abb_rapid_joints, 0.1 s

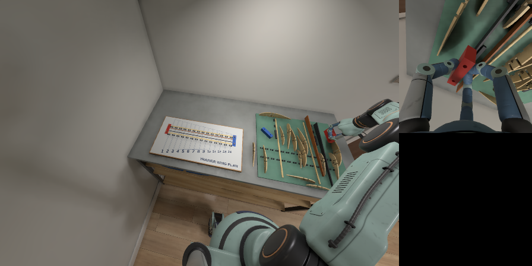R joints 38 64 48 9 55 -133, 582 -434 96, 18 -4 -98, -1 100 -4, 13, tips 0 -21 146, 7 9 142, -7 9 142. Torso joints 319. Base. Camera 37 224 737, 53 11 -84, 20 -98 0
MoveAbsJ [37.9,64.0,47.9,8.6,55.3,-132.7], vmax, fine, tool0;
g_MoveTo 13.4;
Set_thumb [0.0,-21.3,146.3];
Set_index [6.5,9.3,142.0];
Set_middle [-6.7,9.3,142.4];
Set_torso [318.6];
Set_base [0.0,0.0,0.0];

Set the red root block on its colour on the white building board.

MoveAbsJ [34.4,55.6,64.1,8.5,47.3,-130.2], vmax, fine, tool0;
g_MoveTo 0.0;
Set_thumb [0.0,-4.3,138.3];
Set_index [-1.2,-0.5,135.3];
Set_middle [1.3,-1.0,135.6];
Set_base [-0.1,0.0,0.0];
